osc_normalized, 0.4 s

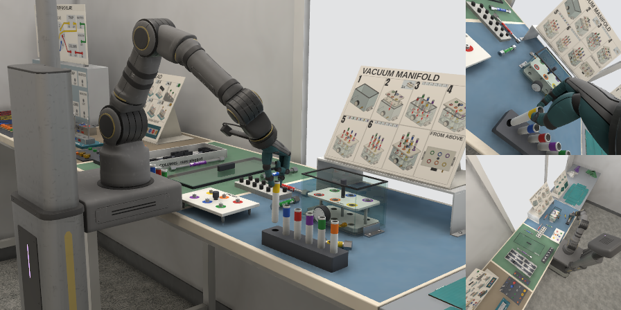R 232 -401 153, 0 0 -100, 100 -1 0, 4, tips 13 27 104, 13 50 105, 5 37 53. Base. Camera -734 -1439 553, 61 76 -23, 78 -63 0

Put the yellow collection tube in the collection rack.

[0.271, -0.072, 0.271, -0.009, -0.012, -0.352, 1.00, 0.000, 0.000, 0.000, 0.000, 0.000, 0.000, 0.000, 0.000, 0.000, 0.000, 0.000, 0.000]
